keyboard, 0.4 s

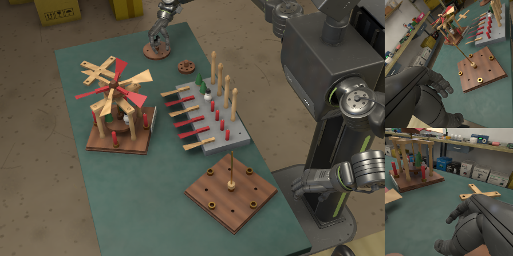R -135 1159 1412, 24 83 -51, -90 -1 -43, 20, tips 13 17 104, 12 62 106, 5 36 62, -9 34 55, -18 33 50. L 278 968 623, 0 100 0, 90 0 -43, 36, tips 12 -15 104, 18 -63 105, 3 -64 105, -10 -64 102, -23 -66 92. Base. Camera 1233, -1 75 66, 100 1 0

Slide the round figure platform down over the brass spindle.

R> a15 f12 w48 e7
